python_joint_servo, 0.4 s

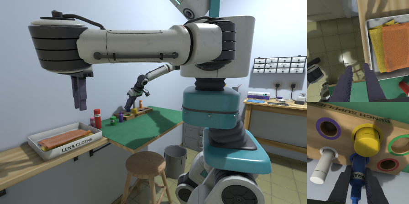R joints 91 56 -114 97 52 -51 73, 605 -355 62, 56 -13 -82, 23 97 0, 29. L joints 86 38 -72 92 85 -102 -57, 514 193 202, 7 -2 -100, 94 -32 7, 25. Torso joints 329. Base. Camera 71 628 336, 31 -93 -21, -95 -31 -1
right.servo_j([1.591, 0.978, -1.981, 1.687, 0.900, -0.894, 1.277])
right.gripper.move(0.029)
left.servo_j([1.494, 0.663, -1.250, 1.599, 1.477, -1.785, -0.990])
left.gripper.move(0.025)
torso.move(0.329)
base.move(0.000, 0.000, 0.000)

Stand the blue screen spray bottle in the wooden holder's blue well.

right.servo_j([1.563, 0.968, -1.981, 1.673, 0.873, -0.878, 1.297])
right.gripper.move(0.025)
